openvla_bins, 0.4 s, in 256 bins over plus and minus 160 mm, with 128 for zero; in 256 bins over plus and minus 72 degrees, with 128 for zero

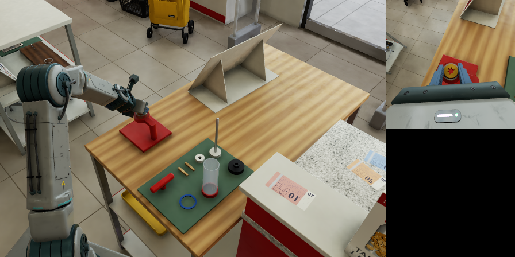R -200 -78 1361, 24 10 96, 93 27 -26, 34. Camera 1044, 0 -71 -71

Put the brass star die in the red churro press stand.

128 128 128 128 128 128 121
